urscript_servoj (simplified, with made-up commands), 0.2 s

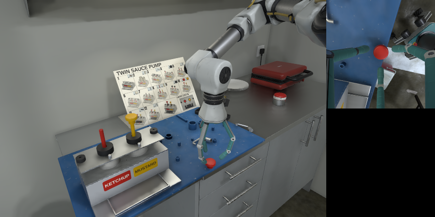R joints 42 100 -70 133 -104 65 111, 236 -373 61, 0 0 -100, -29 96 0, 55, tips 0 -34 199, 29 17 199, -30 17 200. Torso joints 498. Base. Camera 381 203 525, 1 -90 -43, -100 2 -6
servoj([0.7388, 1.7477, -1.2289, 2.3164, -1.8195, 1.1320, 1.9317])
rq_move(174)
set_thumb([0.000, -0.034, 0.199])
set_index([0.029, 0.017, 0.199])
set_middle([-0.030, 0.017, 0.200])
set_torso([0.498])
set_base([0.000, 0.000, 0.0000])

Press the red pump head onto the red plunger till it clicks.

servoj([0.7329, 1.7368, -1.2349, 2.3126, -1.8335, 1.1270, 1.9409])
set_base([0.000, 0.000, 0.0001])
